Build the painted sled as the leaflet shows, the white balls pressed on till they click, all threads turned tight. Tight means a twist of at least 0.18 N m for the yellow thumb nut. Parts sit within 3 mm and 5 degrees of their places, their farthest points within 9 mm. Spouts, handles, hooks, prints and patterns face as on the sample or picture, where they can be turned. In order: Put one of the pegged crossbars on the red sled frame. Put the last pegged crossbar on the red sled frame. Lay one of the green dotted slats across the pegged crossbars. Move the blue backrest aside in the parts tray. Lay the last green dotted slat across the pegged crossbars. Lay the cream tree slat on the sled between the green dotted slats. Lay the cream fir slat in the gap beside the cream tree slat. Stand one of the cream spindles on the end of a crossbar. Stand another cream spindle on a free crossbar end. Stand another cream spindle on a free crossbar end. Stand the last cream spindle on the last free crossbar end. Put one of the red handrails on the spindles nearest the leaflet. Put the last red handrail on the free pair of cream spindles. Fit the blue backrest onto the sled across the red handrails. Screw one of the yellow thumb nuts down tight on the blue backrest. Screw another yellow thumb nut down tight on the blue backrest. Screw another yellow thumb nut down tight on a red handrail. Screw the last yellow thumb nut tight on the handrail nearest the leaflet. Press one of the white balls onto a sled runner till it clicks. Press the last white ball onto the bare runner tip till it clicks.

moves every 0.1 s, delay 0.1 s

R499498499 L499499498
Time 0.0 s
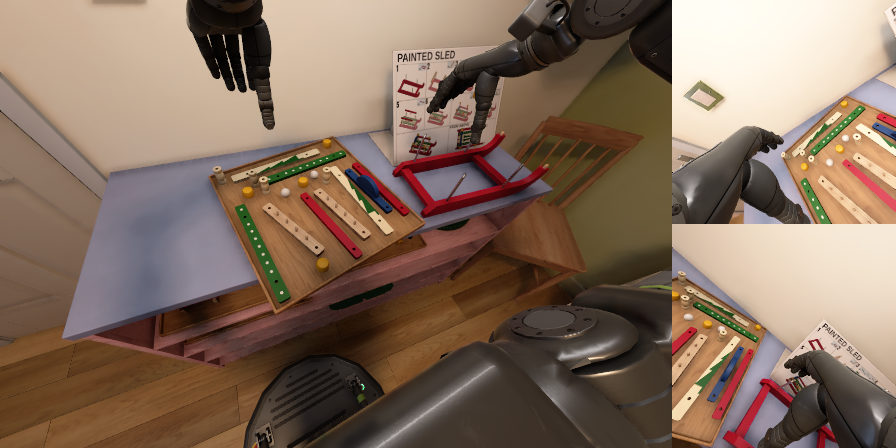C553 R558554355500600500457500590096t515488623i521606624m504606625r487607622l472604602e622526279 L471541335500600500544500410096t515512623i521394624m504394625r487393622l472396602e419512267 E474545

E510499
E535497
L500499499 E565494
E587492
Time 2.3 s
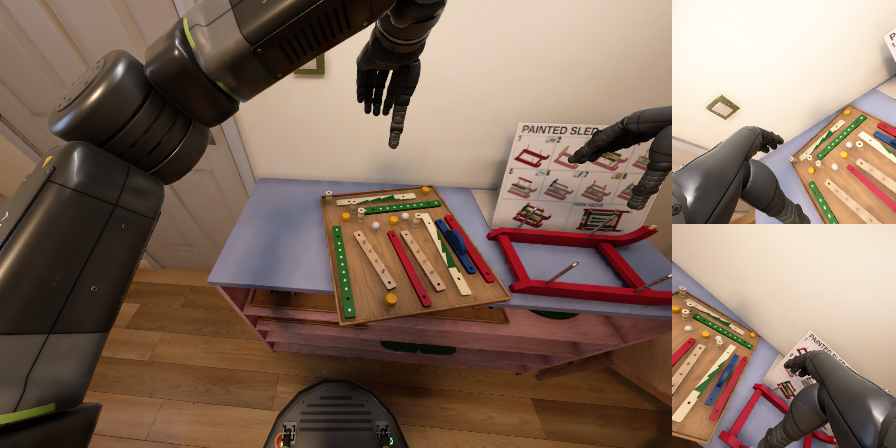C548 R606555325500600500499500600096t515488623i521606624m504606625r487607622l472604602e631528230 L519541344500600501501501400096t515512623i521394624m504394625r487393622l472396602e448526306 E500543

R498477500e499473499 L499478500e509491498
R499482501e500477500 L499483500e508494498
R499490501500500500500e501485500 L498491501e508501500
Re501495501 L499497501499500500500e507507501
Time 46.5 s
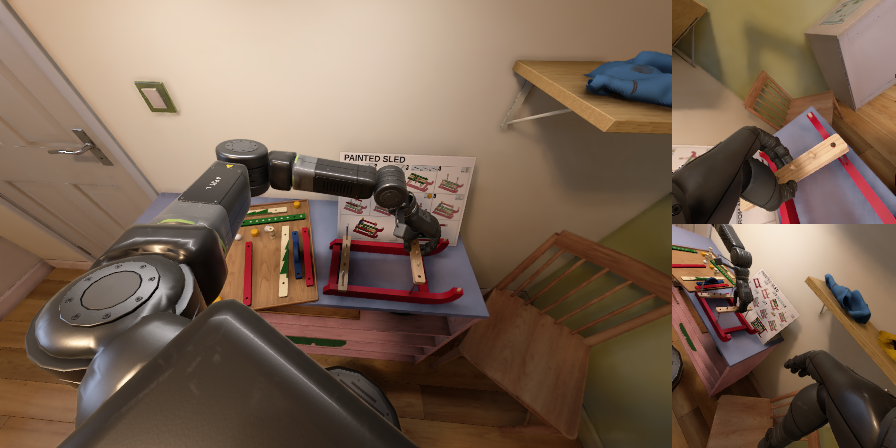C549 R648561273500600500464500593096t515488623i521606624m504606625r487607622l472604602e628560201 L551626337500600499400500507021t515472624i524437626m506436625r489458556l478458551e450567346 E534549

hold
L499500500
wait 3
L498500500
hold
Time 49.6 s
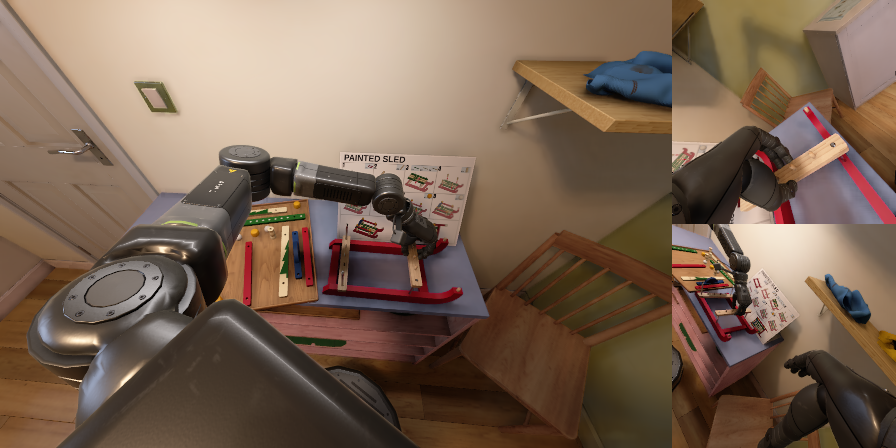C549 R648561273500600500464500593096t515488623i521606624m504606625r487607622l472604602e628560201 L551631337500600499400500507021t515472624i524437626m506436625r489458556l478458551e450570345 E534549

hold
hold
L499499500
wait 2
L499509500
L499520500
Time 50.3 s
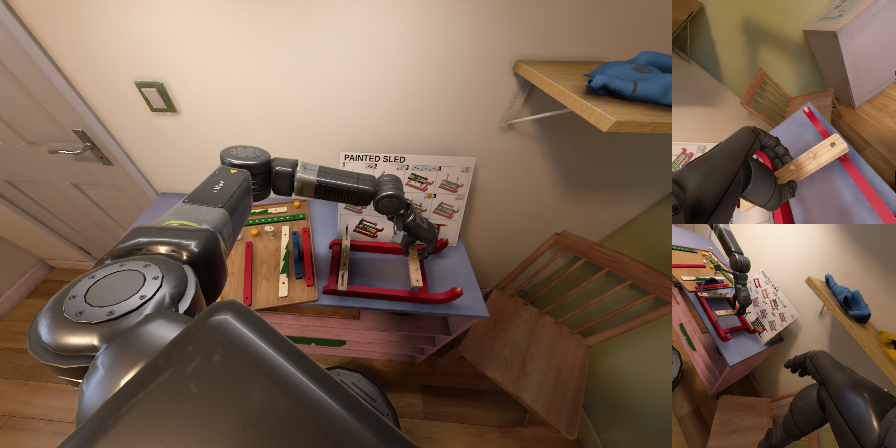C549 R648561273500600500464500593096t515488623i521606624m504606625r487607622l472604602e628560201 L552632337500600499400500507021t515472624i524437626m506436625r489458556l478458551e451570345 E534549

L498529499e504512497
L499531499e504511497
L499528499e504513496
L499521500e503511497
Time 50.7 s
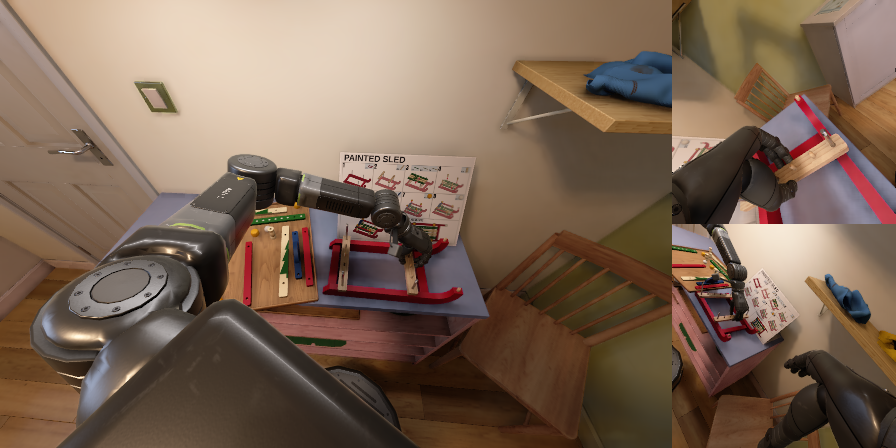C549 R648561273500600500464500593096t515488623i521606624m504606625r487607622l472604602e628560201 L552644337499600499400500507021t515472624i524437626m506436625r489458556l478458551e452574344 E534549

L498511500
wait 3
Lt501488497i499507498m500504498
L499498500t500496499i500502499m500502499
Lt500501500i500499500m500499500
L499497499t500501500i500499500m500499500
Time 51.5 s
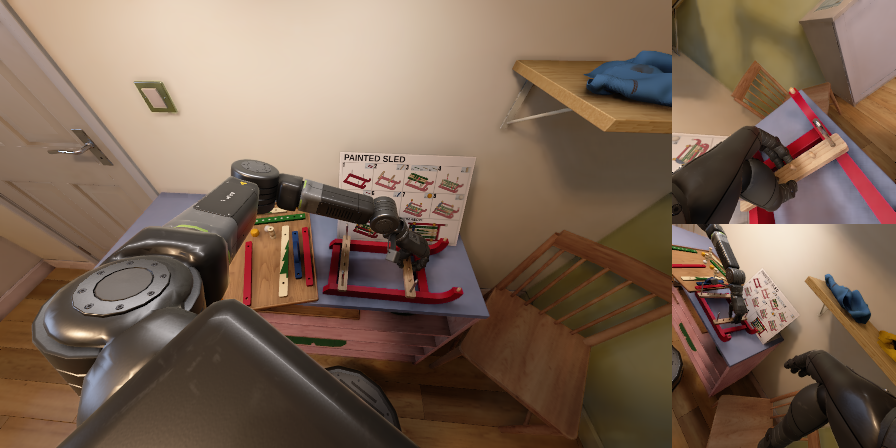C549 R648561273500600500464500593096t515488623i521606624m504606625r487607622l472604602e628560201 L551648337500600499400500507022t515472624i524437626m506436625r489458556l478458551e453577343 E534549

Lt500502500i500498500m500498500
L499498500t500502500i500498500m500498500
Lt500504500i500494500m500496500r500501501l500501501
Lt500503500m500496500r501503503l500500503
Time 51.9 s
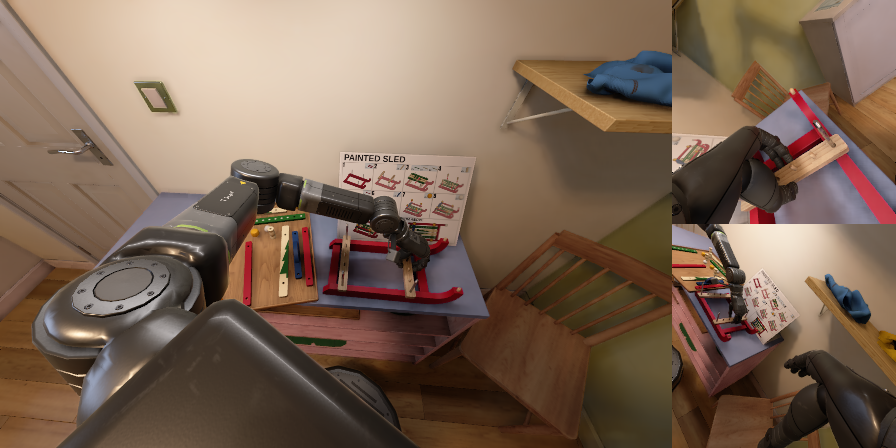C549 R648561273500600500464500593096t515488623i521606624m504606625r487607622l472604602e628560201 L551648337500600499400500507026t514475624i524434626m506434625r489458556l478458551e453577343 E534549

Lt501501500r500502506l500501504
L498493500t501494500i500506500m500504500r500501509l501503507
L497482500i500506500
L487473500i500507500
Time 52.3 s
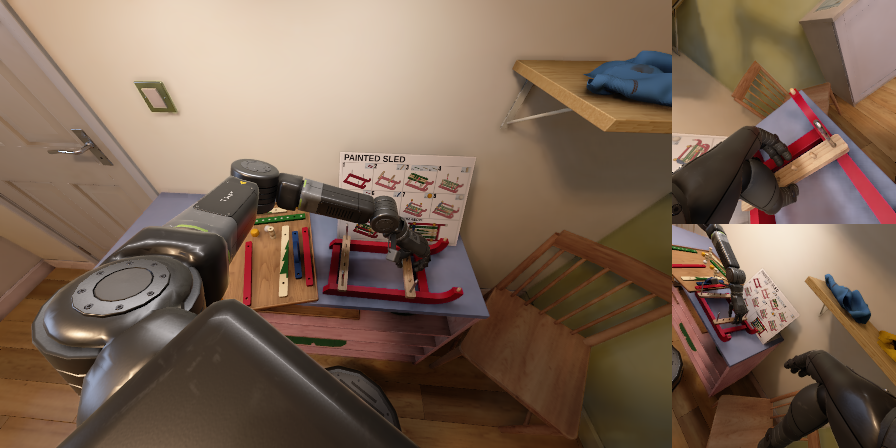C549 R648561273500600500464500593096t515488623i521606624m504606625r487607622l472604602e628560201 L551647337500600499400500507031t515476624i524430626m506431625r490460562l478459556e453577343 E534549

L471470499500499500500t500495500i500507500m500505500
L454474500500498500500i500506500
L441483501t499496500i500507499m500505500
L433492500499498500500t500496500i499507499m500505500
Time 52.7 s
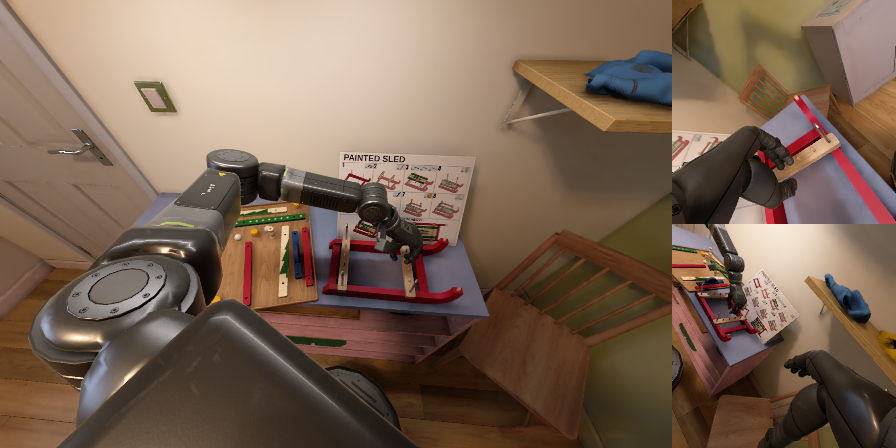C549 R647561273500600500464500593096t515488623i521606624m504606625r487607622l472604602e628560201 L541636337500600499400500506016t515469624i524440626m506437625r490460566l478461559e440571344 E534549

L432499500499498500500t500496500i500506500m500505500e438484481
L433502500500498500500t500496500i500505500m500505500
L433503500500498500500t500495500i500504500m500505500
L431504499499498501500t500495500m500505500
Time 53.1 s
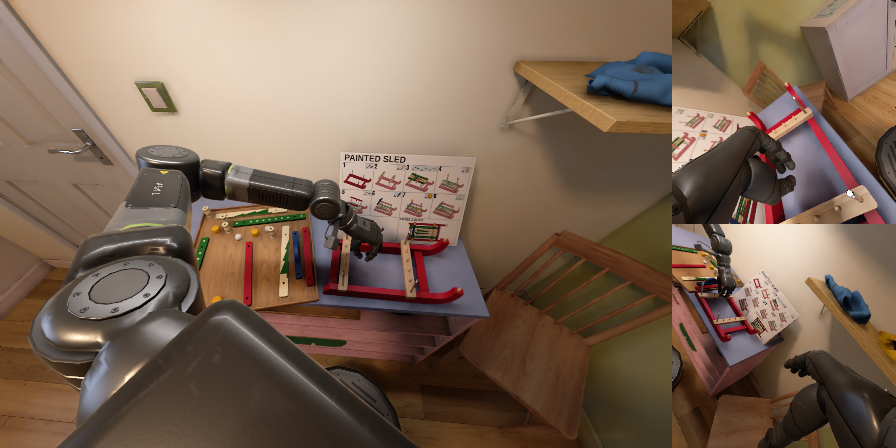C549 R648561273500600500464500593096t515488623i521606624m504606625r487607622l472604602e628560201 L514635338501600500400501503005t515465624i524447626m506443625r490460566l478461559e415565336 E534549

L432503500500498501500t500495500m500505500
L433503500500498500500t500495500
L433503500500497500500t500497499i499502499m500501499
L433503501t500492497i499504498m500503498r500499498l501499499
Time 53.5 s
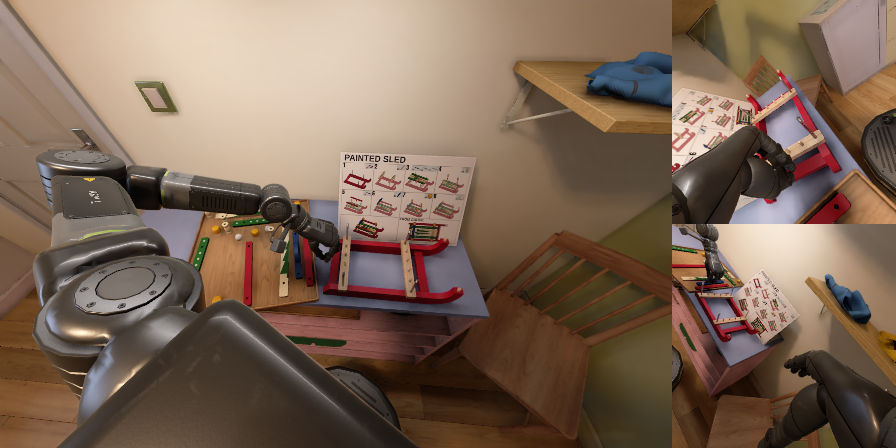C549 R648561273500600500464500593096t515488623i521606624m504606625r487607622l472604602e629560201 L486636337500600500400500500000t515460625i524449626m506449625r490460566l478461559e393557319 E534549

L433503501500498501500t501487495i498507498m500506497r500500497l501499497
L433503501500498501500t500495498i500502499m500502499e476482457
L433503501500498500500t500497499m500501500r500500497
L433503501500498500500r500500497l500500498
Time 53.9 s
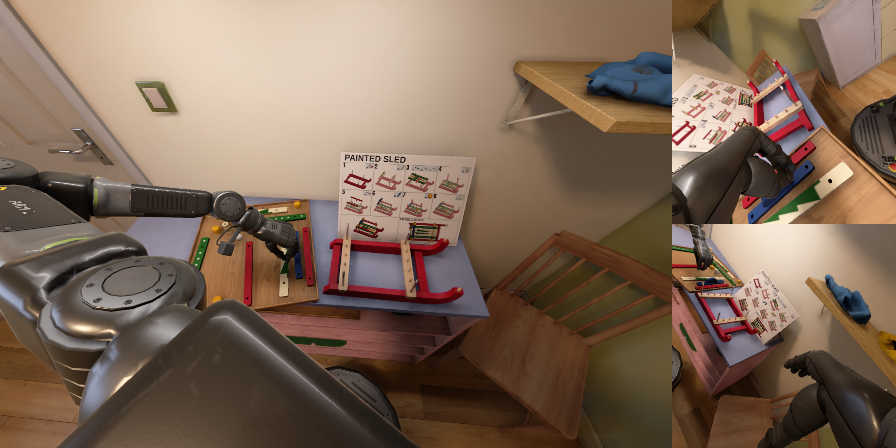C549 R648561273500600500464500593096t515488623i521606624m504606625r487607622l472604602e629560201 L458638338500600500400500495000t515458624i524450626m506450625r490460563l479460557e381548301 E534549

L433503500500498500500r500499498l500499498
L434503500500498500500i499502500r500499498
L434503501500498501500r500499499
L433504502500498501500
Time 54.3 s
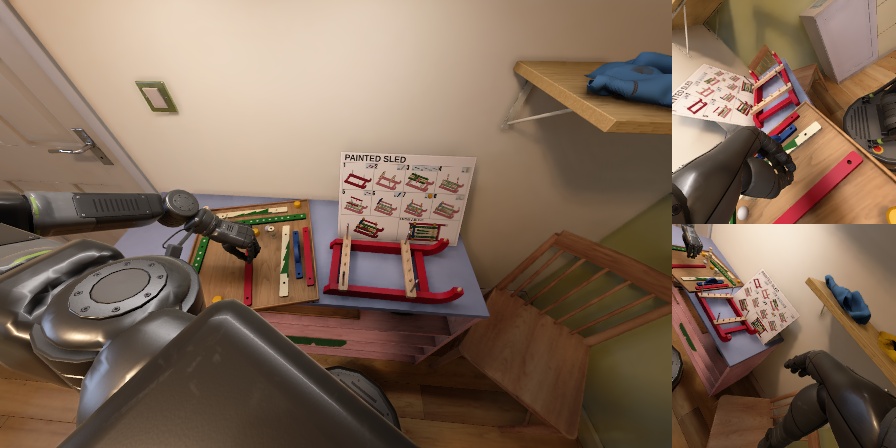C549 R648560273500600500464500593096t515488623i521606624m504606625r487607622l472604602e629560201 L430639338501600500400501492000t515458624i524449625m506449625r490459561l479460555e376545285 E534549

L434504502500498501500
L436504501
L439505501500499500500
L448507501500499500500
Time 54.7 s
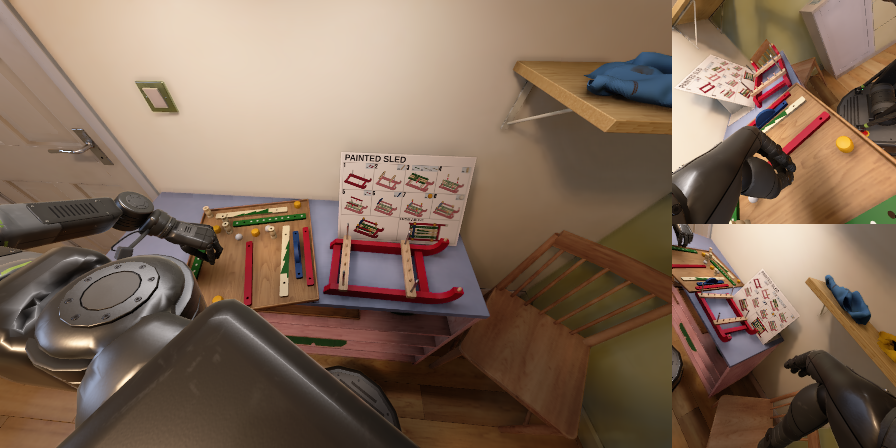C549 R648560273500600500464500593096t515488623i521606624m504606625r487607622l472604602e629560201 L402641338500600500401500489000t515458624i524450626m506449625r490459560l479459554e374547278 E534549

L461509501499499501500
L477510501
L491510501
L499508500
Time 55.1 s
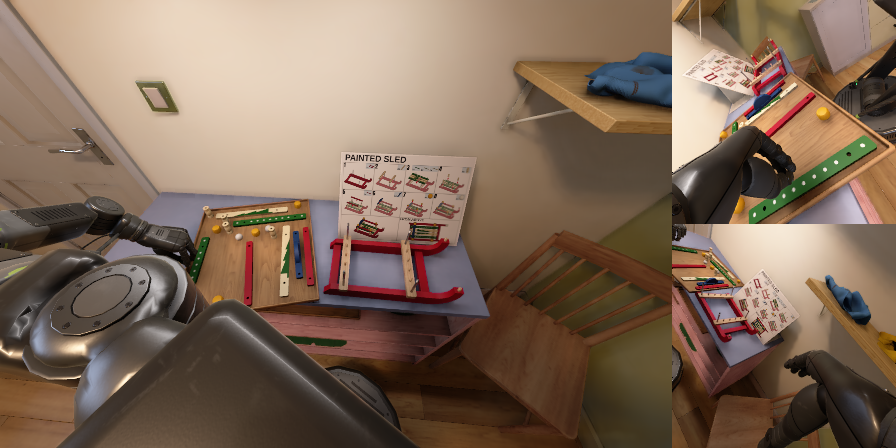C549 R648560273500600500464500593096t515488623i521606624m504606625r487607622l472604602e629560201 L385644338501600500401501488000t515458624i524450626m506449625r490459560l479459554e374551279 E534549

L501504500
L501501500
hold
hold
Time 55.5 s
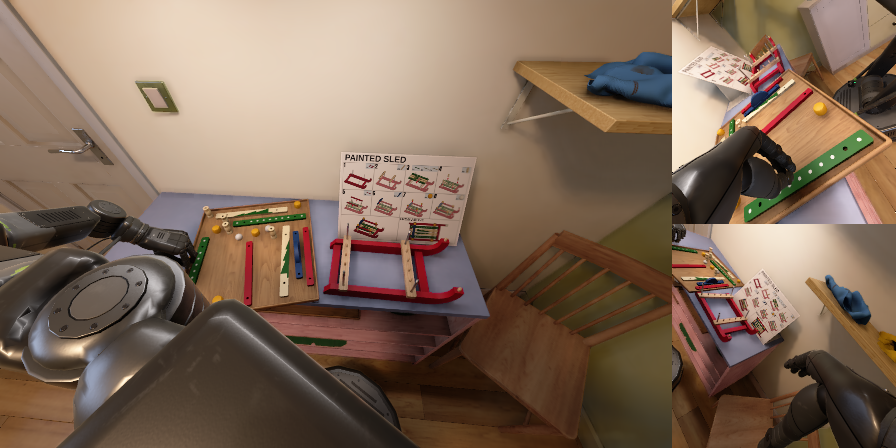C549 R648560273500600500464500593096t515488623i521606624m504606625r487607622l472604602e629560201 L384647338500600499401500488000t515458624i524450626m506449625r490459560l479459554e374552280 E534549

hold
hold
L502499501
L503499501
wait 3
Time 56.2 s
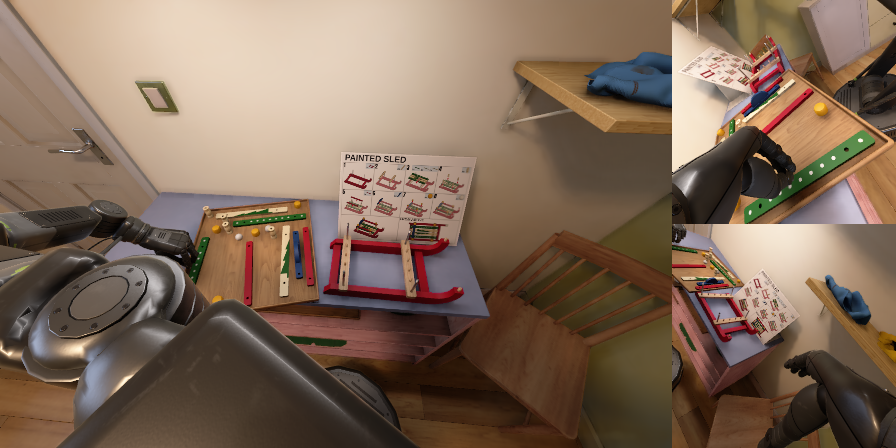C549 R648560273500600500464500593096t515488623i521606624m504606625r487607622l472604602e629560201 L385647338500600499401500488000t515458624i524450626m506449625r490459560l479459554e374552281 E534549

L500506501
L500513501500499500500
L500515501
Re500500501 L500513501e501511502
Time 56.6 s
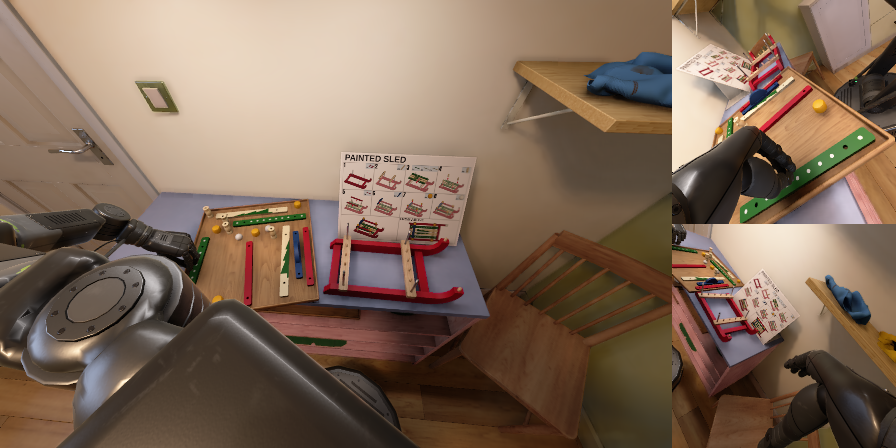C549 R648560273500600500464500593096t515488623i521606624m504606625r487607622l472604602e629560201 L384651338500600499401500487000t515458624i524450626m506449625r490459560l479459554e375554282 E534549

L501510501e501510499
L501508500e500511499
Re500499499 L501505500e500508498
L502503500e500508496
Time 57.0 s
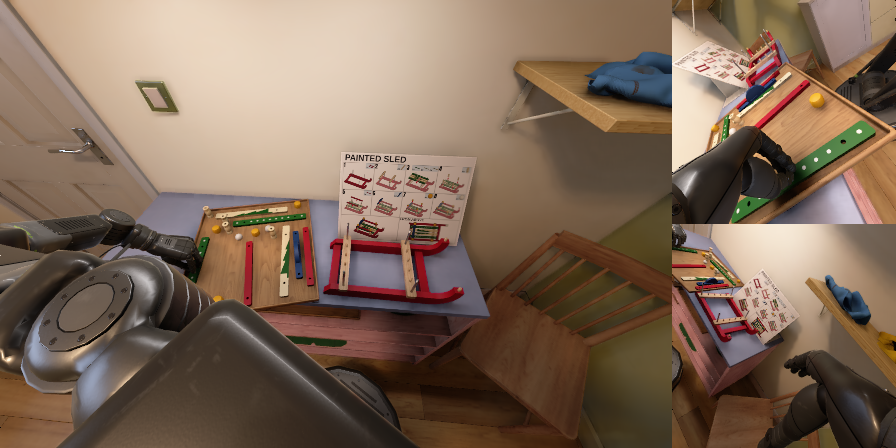C549 R648560273500600500464500593096t515488623i521606624m504606625r487607622l472604602e629560201 L384655338500600499401500487000t515458624i524450626m506449625r490459560l479459554e375557282 E534549

L508500500e499506495
L513501500
L518499501
L519499502t501492497i499504498m500504498
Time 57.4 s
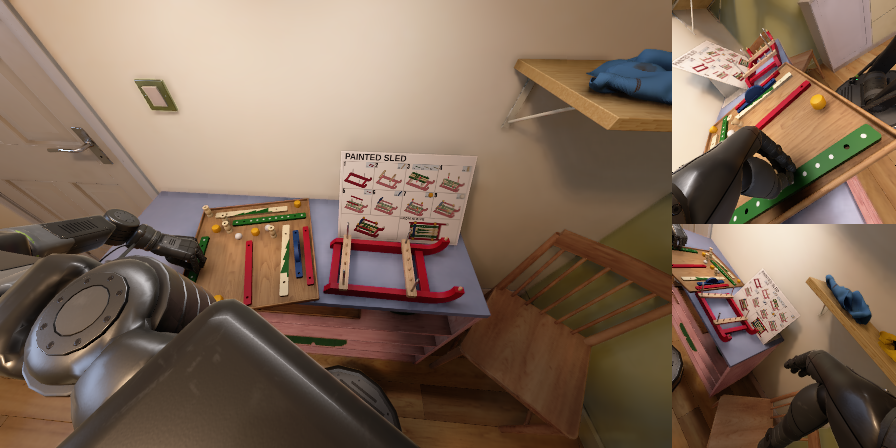C549 R648560273500600500464500593096t515488623i521606624m504606625r487607622l472604602e629560202 L388655338500600500401500487000t515458624i524450626m506449625r490459560l479459554e375560281 E534549

L519499502t502487495i498507497m499506497r500499499l500500499
L517499502t502486495r500499498l500499498
L511499501r500499497
Ll500499498
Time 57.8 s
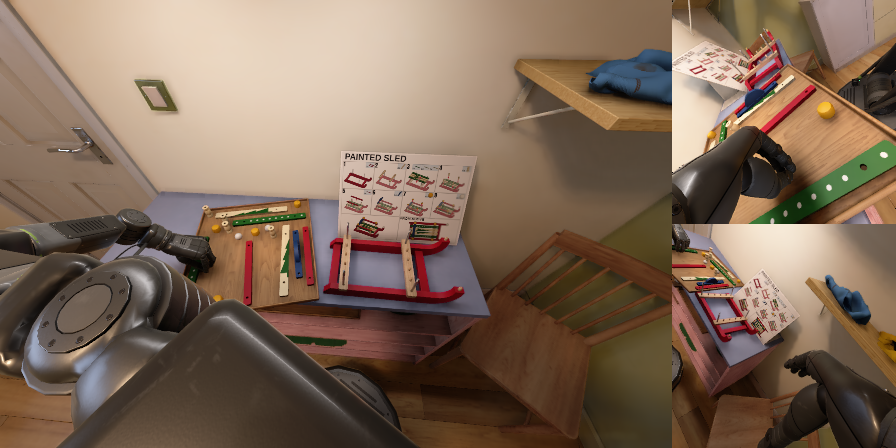C549 R648560273500600500464500593096t515488623i521606624m504606625r487607622l472604602e629560201 L395655339500600499401500487000t515457623i524450625m506450625r490458559l478459553e375559281 E534549

Lr500499498
Lt501492497i498505498m500504498r500499498l500499498
Lt500499500i499502500m501501500l500500499
L498496500i500501500m501500500r500500501l501501501
L493489499t500498499m500500499r500501502l501502502
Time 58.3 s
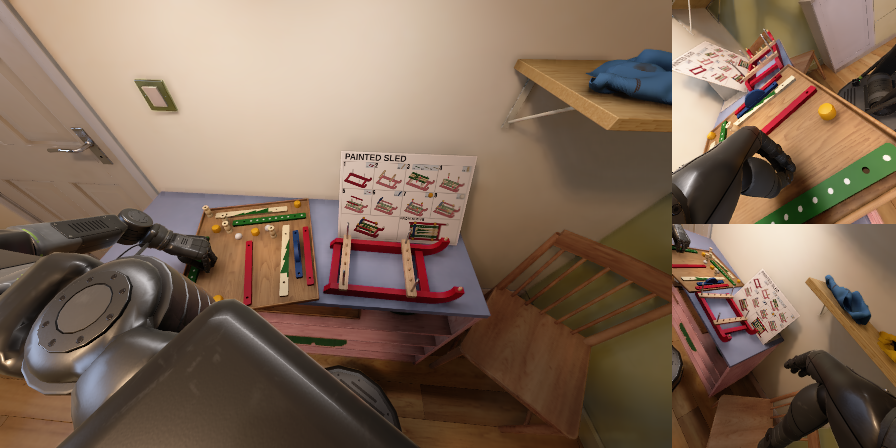C549 R648560273500600500464500593096t515488623i521606624m504606625r487607622l472604602e629560202 L395655339500600499401500487000t515458624i523450626m506450625r490457556l478458551e375559281 E534549

L487482499m499501499r500501503l501501503
L482476499r500501503l500501503
L481476498i499502499
L483483498t501496499m500502500
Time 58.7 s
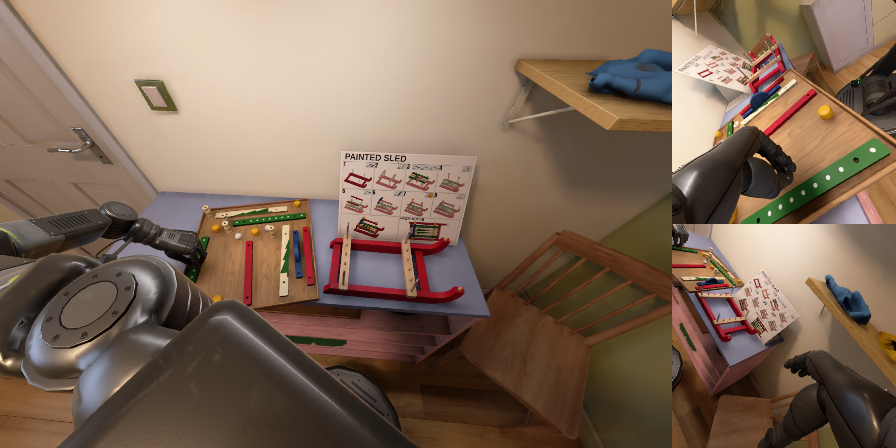C549 R648560273500600500464500593096t515488623i521606624m504606625r487607622l472604602e629560202 L389647338500600500401500487000t515458624i524450626m506449625r490458560l479460554e374556278 E534549

L488493499500501500500i499502499
L495502501
L499506501
L501505501
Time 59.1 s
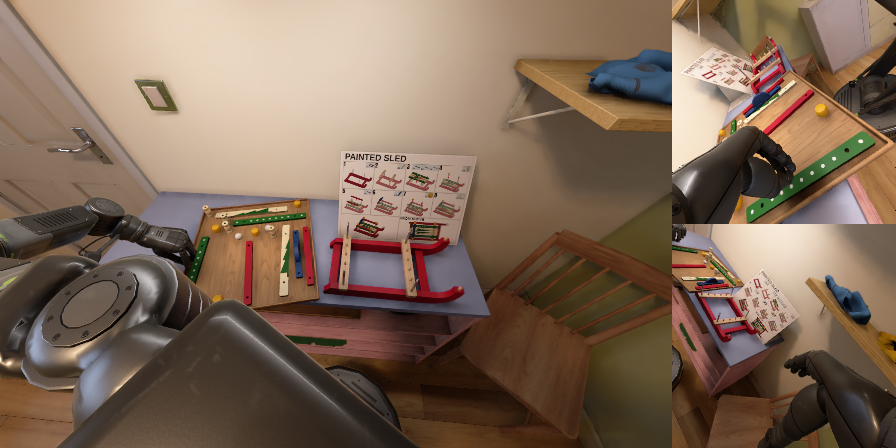C549 R648560273500600500464500593096t515488623i521606624m504606625r487607622l472604602e629560202 L384645338500600500401500488000t515458624i524450625m506450625r490459560l478460555e374556276 E534549

hold
hold
hold
L500507500
L500515501500499500500
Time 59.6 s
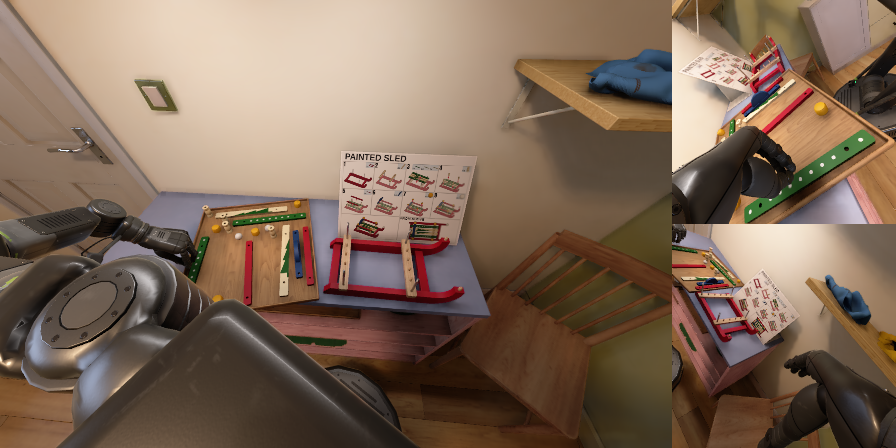C549 R648560273500600500464500593096t515488623i521606624m504606625r487607622l472604602e629560202 L384646338500600500401500488000t515458624i524450625m506450625r490459560l478460555e374556277 E534549

L500516501
L500513501
L501510500
L501508500
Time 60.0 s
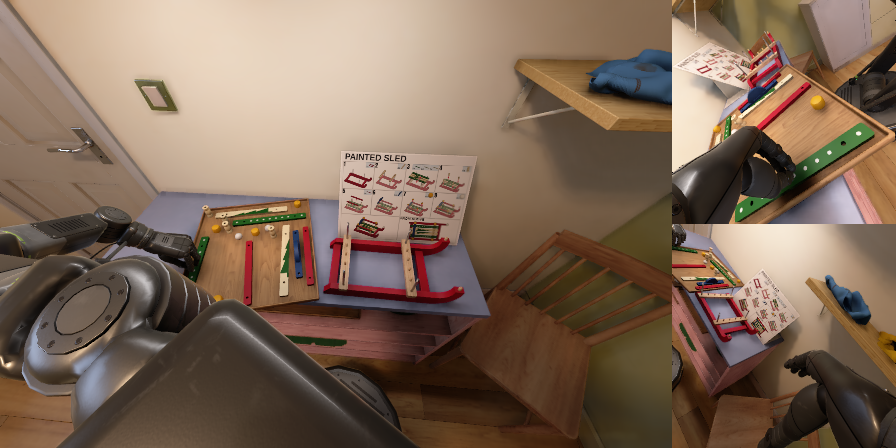C549 R648560273500600500464500593096t515488623i521606624m504606625r487607622l472604602e629560201 L384653338500600500401500487000t515458624i524450625m506450625r490459560l478460555e374560279 E534549

L501505500
L502503501
L507502501t501494499i499503499m500502499
L514502501t501489496i499505498m500505497l501500499
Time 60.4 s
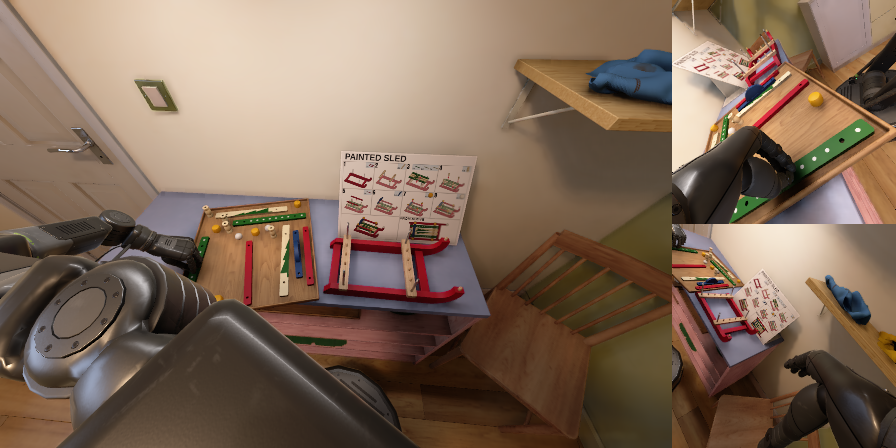C549 R648560273500600500464500593096t515488623i521606624m504606625r487607622l472604602e629560202 L384655338500600500401500487000t515458624i524450625m506450625r490459560l478460555e375561281 E534549

L519502501t501486494i498507497m500506496r500499498l500499498
L521502501t501489496i499506498m500504498
L520502501t501493498i499504499m500502499e500495503
L518501501l501500501e500497502
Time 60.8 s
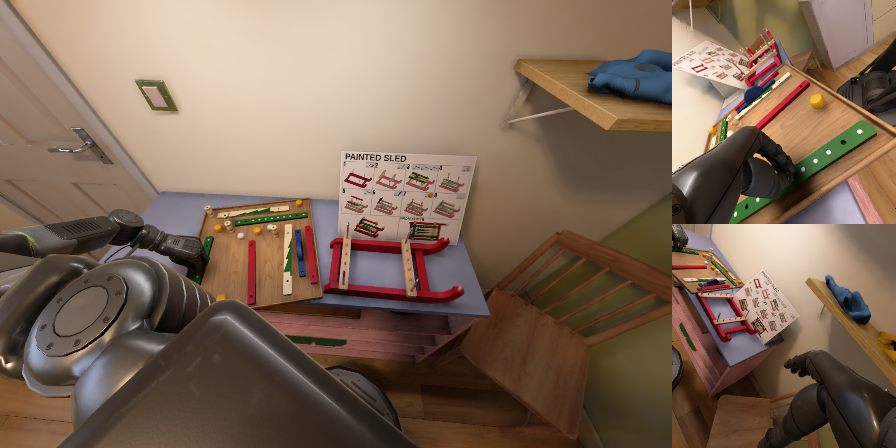C549 R648560273500600500464500593096t515488623i521606624m504606625r487607622l472604602e629560202 L390655339500600500401500487000t515458624i524451625m506451624r490458559l478459553e375560281 E534549

L512502500r500501501e501499501
Ll501501501
hold
Lr499500501l500500501
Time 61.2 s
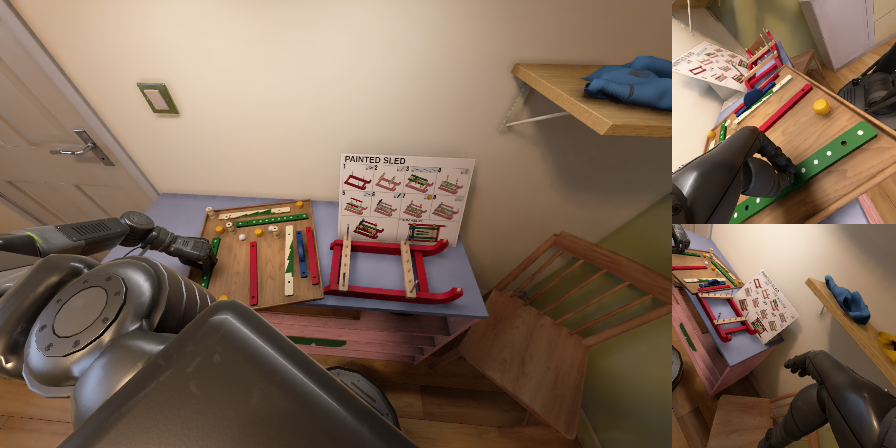C549 R648562273500600500464500593096t515488623i521606624m504606625r487607622l472604602e629561201 L395658339500600500401500487000t515459625i524452625m506451625r490458559l479459554e375561281 E534549

hold
hold
hold
hold
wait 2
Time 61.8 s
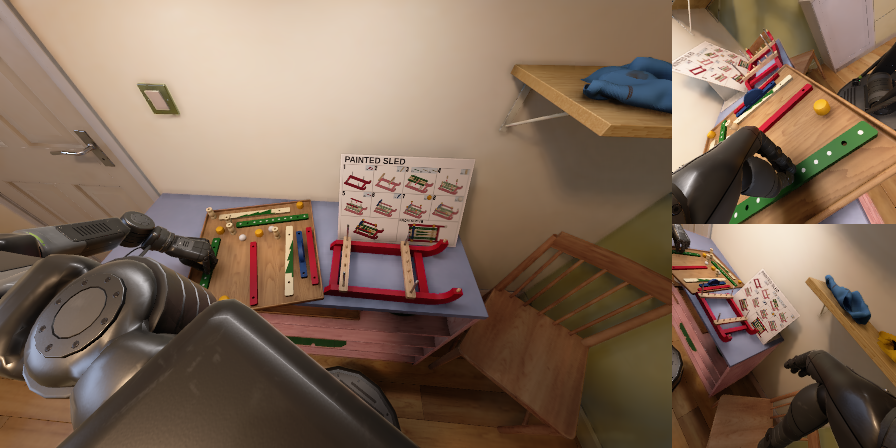C549 R648562273500600500464500593096t515488623i521606624m504606625r487607622l472604602e629561201 L395657339500600500401500487000t515459624i524452625m506451625r490458560l478459555e375561281 E534549

Lt500493497
Lm499501499
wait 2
L503501501
L505500501i500502499
L507500502
L508500502t501493498
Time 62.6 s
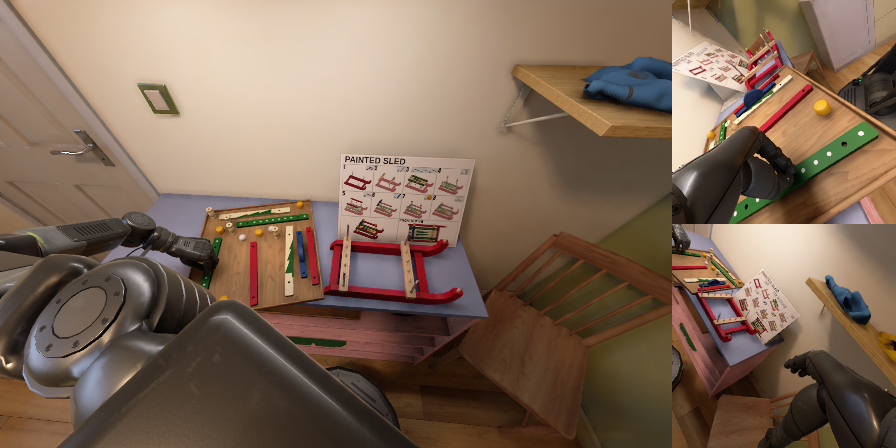C549 R648562273500600500464500593096t515488623i521606624m504606625r487607622l472604602e629561201 L396657339500600500401500487000t514459624i524453625m505451624r490458560l478459555e375561281 E534549

L508500502
L506500501
Lm501502500
hold
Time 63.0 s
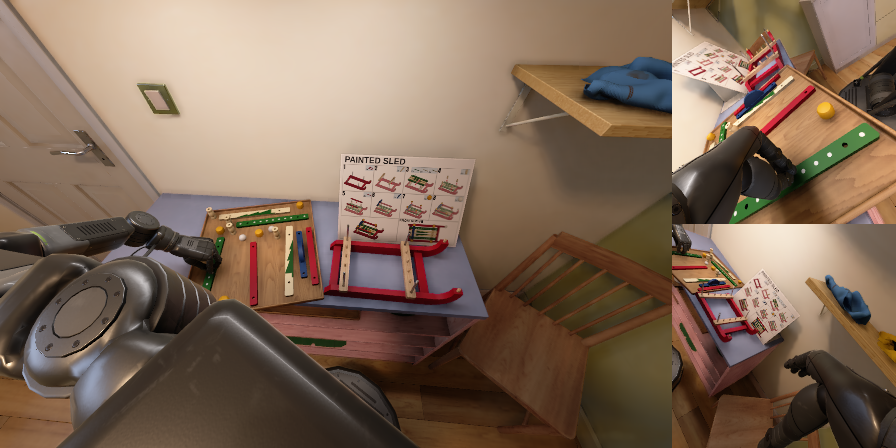C549 R648562273500600500464500593096t515488623i521606624m504606625r487607622l472604602e629561201 L398657340500600500401500487000t514460624i524454624m505451624r490458560l478459555e375561282 E534549

Lt501493497m500502499
hold
Lt500493497
L502500500i500499500
L502496500t500493498
L501488501
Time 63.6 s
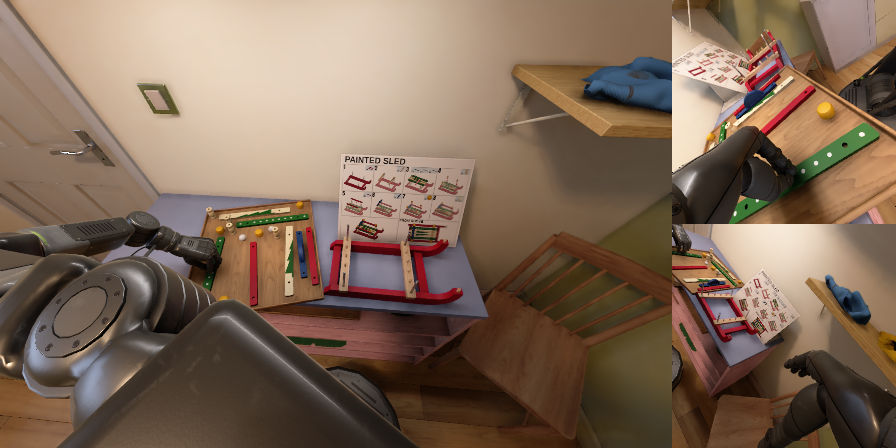C549 R648562273500600500464500593096t515488623i521606624m504606625r487607622l472604602e629561201 L398657340500600500401500487000t514460624i524454624m506451624r490458560l478459555e375561282 E534549

L501482501t500497499i501496501m501500500
L501481500
L501486499i501496501
L500493500
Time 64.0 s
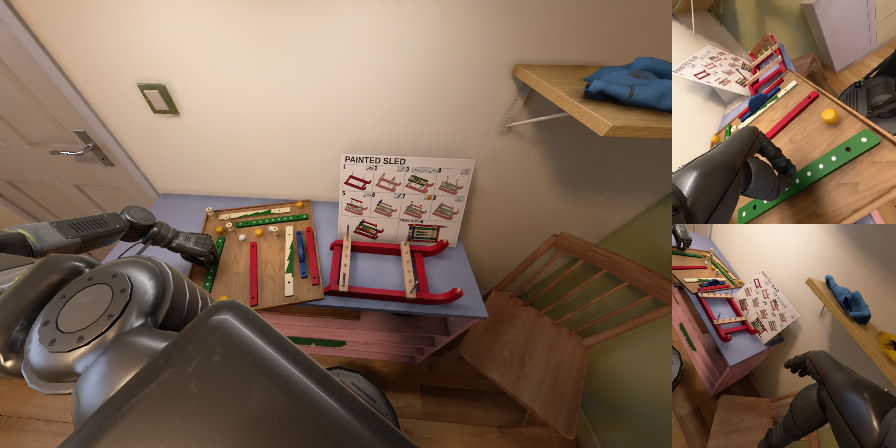C549 R648562273500600500464500593096t515488623i521606624m504606625r487607622l472604602e629561201 L398652340500600500401500487000t514460624i524453625m506451624r490458560l478459555e374558279 E534549

Lm499500500
hold
hold
Li502495502
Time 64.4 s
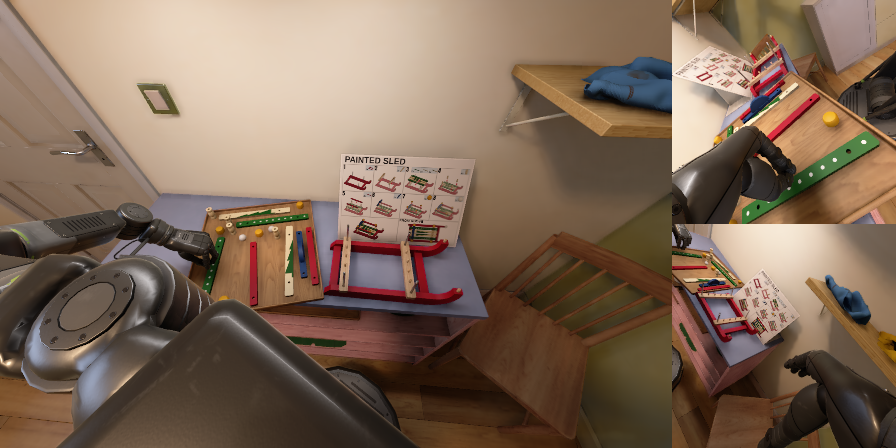C549 R648562273500600500464500593096t515488623i521606624m504606625r487607622l472604602e629561201 L398650340500600500401500487000t514460624i524453625m506450624r490458560l478459555e374557278 E534549

Lt500503501i504487504m500503497
Lt499520504i503473505m499510485r500501501
Lt498534503i499458502m499512466r500501503l500501501
Lt500543499i492458498m500504457r500501505l500500502
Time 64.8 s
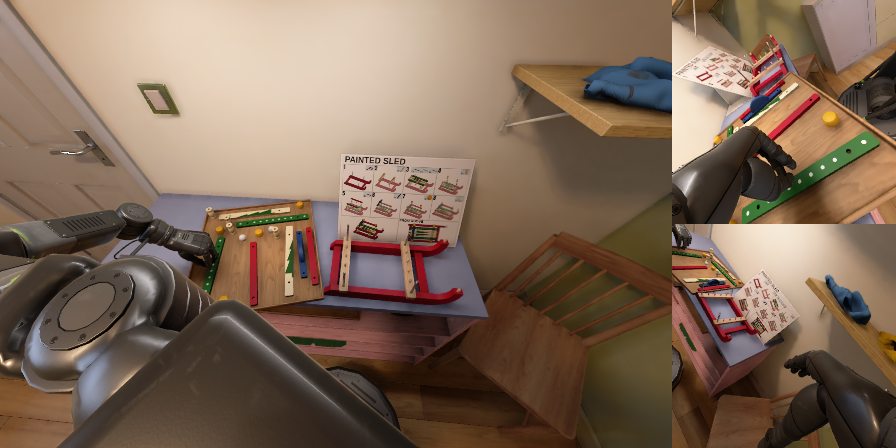C549 R648562273500600500464500593096t515488623i521606624m504606625r487607622l472604602e629561201 L398650340500600500401500487002t514465625i526441628m506454620r490459561l478459555e374557278 E534549

Lt501536496i490467495m501496467l500500502
Lt502523496i493482495l500500502
Lt501511497i496491497r500500501
Lm501499498l500500501
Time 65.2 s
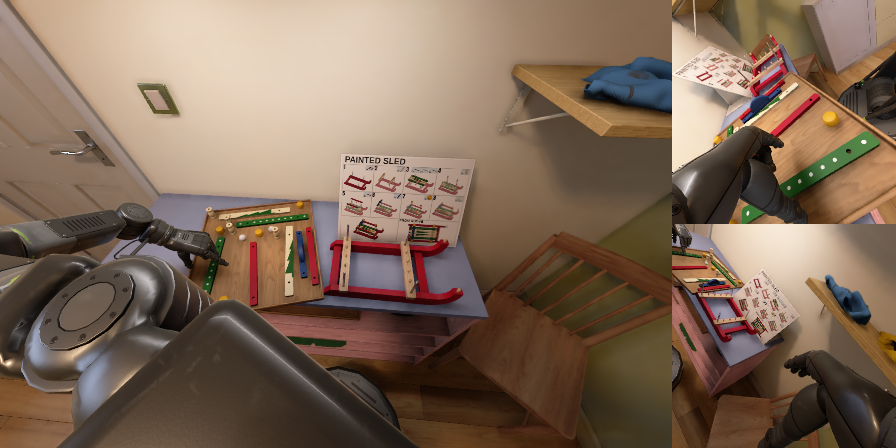C549 R648562273500600500464500593096t515488623i521606624m504606625r487607622l472604602e629561201 L398650340500600500401500487067t514509624i518398625m506457576r490460565l478460557e374557278 E534549

Lt500499501i498503501l501501502
L497501501500501500500t501492502i499511502
L494504502500502500500t500486502
L495506502500502500500i499511499
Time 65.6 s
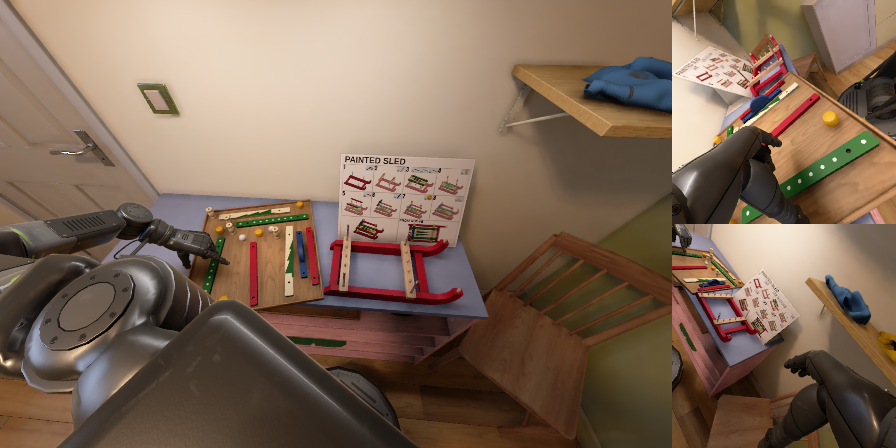C549 R648562273500600500464500593096t515488623i521606624m504606625r487607622l472604602e629561201 L398650340500600500401500487068t515511623i515399625m506456574r490460566l479461559e374558279 E534549

L499507502t500490500i499510493
L501506501i500510489
L501504500i501511483
Lt500500497i501510488
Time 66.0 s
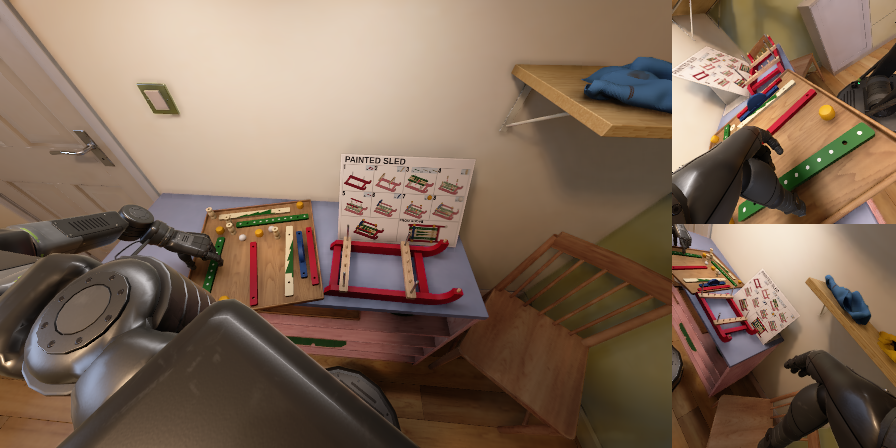C549 R648562273500600500464500593096t515488623i521606624m504606625r487607622l472604602e629561201 L396653340500600500401500489045t515496626i515415620m507456574r490460566l479461560e375559281 E534549

Lt500496493i501510493
Lt501490486i501503498
Lt501489484i501504500
Lt500490488
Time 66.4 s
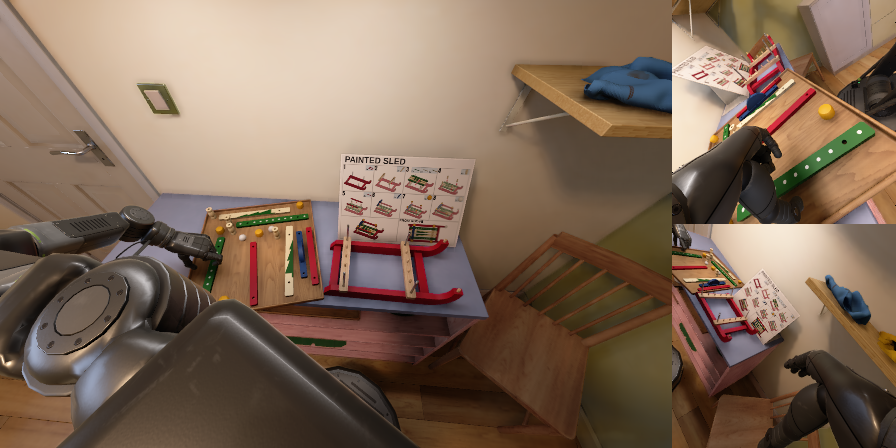C549 R648562273500600500464500593096t515488623i521606624m504606625r487607622l472604602e629561201 L396654340500600500401500489035t516491619i516427608m507456574r490460566l479461560e375559281 E534549

Lt501491494
Lt499500500i500503499
Lt500500499i500500499
Lt500501499i500501499
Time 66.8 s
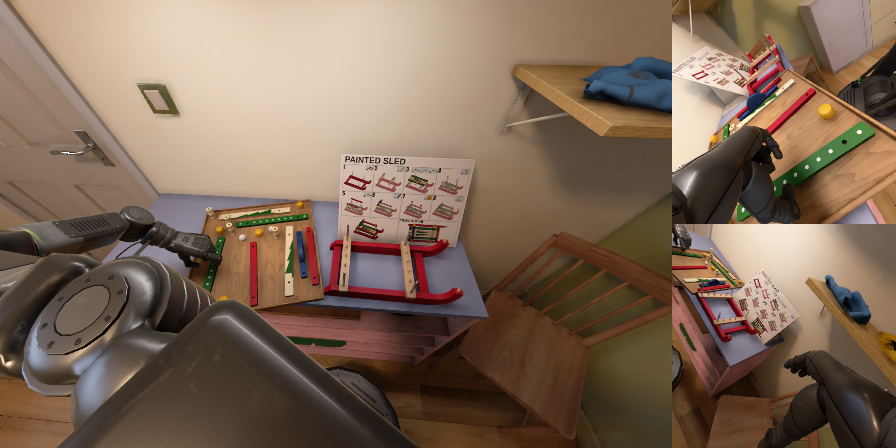C549 R648562273500600500464500593096t515488623i521606624m504606625r487607622l472604602e629561201 L396654340500600500401500489023t516480607i517429608m507456574r490460566l479461560e375559281 E534549

Lt500496498i500503499m500500499r500500499l500500499
Lt501496500i500499501m499500500r500500501l501500500
Lt500498500i500501500r501500500
Lt501499500i500498501m500500501r500500501l500500501
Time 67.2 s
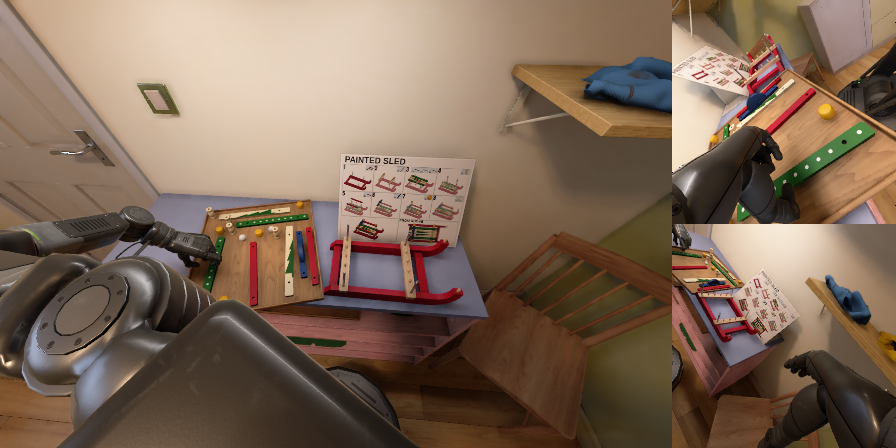C549 R648562273500600500464500593096t515488623i521606624m504606625r487607622l472604602e629561201 L396654340500600500401500489020t516479606i517431607m506456574r490460566l479461559e375559281 E534549

L501501500
L501506500
L501510501
L501513501
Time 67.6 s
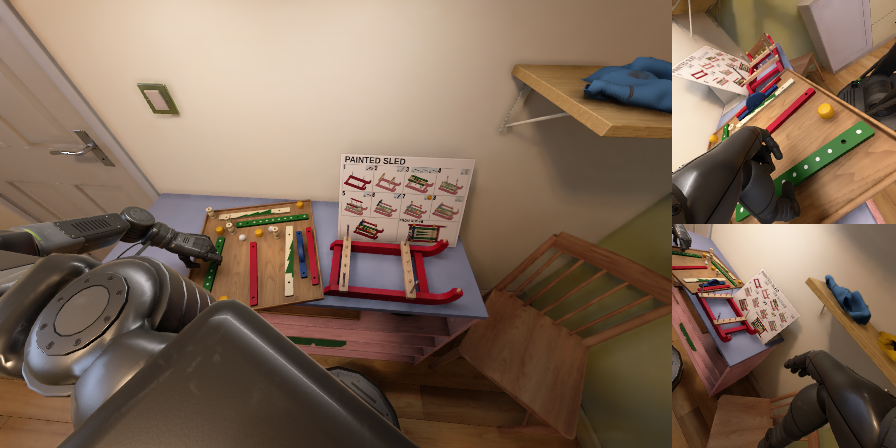C549 R648562273500600500464500593096t515488623i521606624m504606625r487607622l472604602e629561201 L396655340500600500401500489020t517478606i517429608m506456574r490460566l478461560e375560281 E534549

L501514501
L501514500
L500512500e502509501
L500509500e501519492
